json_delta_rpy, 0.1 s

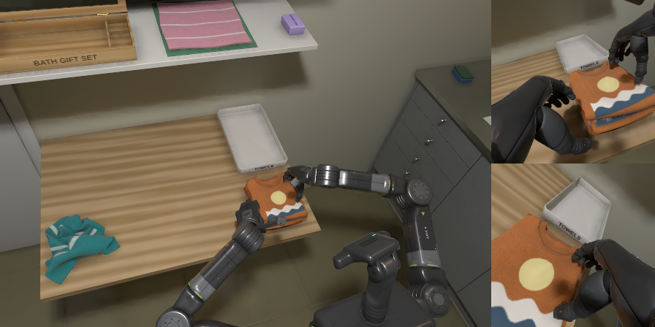R 629 -28 94, 0 10 -99, 100 -1 0, 83, tips 15 -2 124, 21 96 126, 4 96 126, -13 97 122, -27 94 107. L 538 143 117, 12 -46 -88, -98 5 -17, 69, tips 15 -5 125, 21 -89 126, 4 -88 125, -12 -89 122, -28 -90 109. Base. Camera -48 537 1244, 56 -30 -77, -36 -93 9

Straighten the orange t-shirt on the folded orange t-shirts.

{"right": {"position": {"x": -0.2, "y": 0.2, "z": -1.5}}, "left": {"position": {"x": 2.3, "y": -6.0, "z": 0.0}, "rotation": {"roll": 2.5, "pitch": -1.0, "yaw": 0.7}, "grip": 0.65, "middle": {"middle_x": 0.0, "middle_y": 1.1, "middle_z": 0.0}, "ring": {"ring_x": 0.0, "ring_y": 1.2, "ring_z": 0.0}, "little": {"little_x": -0.1, "little_y": 1.7, "little_z": -0.1}}}
